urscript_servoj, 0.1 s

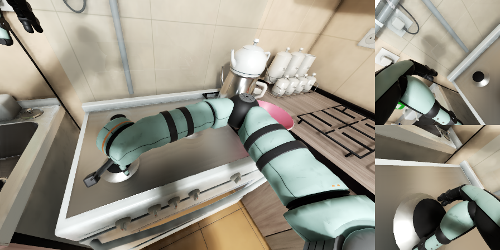R joints 100 37 -75 114 82 -94 106, 497 51 20, -1 0 -100, 91 41 0, 81, tips 12 -10 103, 18 89 104, 3 90 105. L joints 132 58 -66 86 131 -123 100, 561 116 345, 0 0 -100, -100 0 0, 81, tips 13 10 103, 18 -89 104, 3 -90 105. Torso joints 158. Camera 226 -34 402, 66 -33 -68, -37 -92 10
servoj([1.7520, 0.6458, -1.3040, 1.9834, 1.4343, -1.6331, 1.8535]) # right
rq_move(0) # right
set_thumb([0.012, -0.010, 0.103]) # right
set_index([0.018, 0.089, 0.104]) # right
set_middle([0.003, 0.090, 0.105]) # right
servoj([2.3063, 1.0137, -1.1495, 1.4960, 2.2838, -2.1521, 1.7425]) # left
rq_move(0) # left
set_thumb([0.013, 0.010, 0.103]) # left
set_index([0.018, -0.089, 0.104]) # left
set_middle([0.003, -0.090, 0.105]) # left
set_torso([0.158])

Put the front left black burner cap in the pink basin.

set_thumb([0.012, -0.003, 0.104]) # right
set_index([0.018, 0.082, 0.105]) # right
set_middle([0.003, 0.087, 0.105]) # right
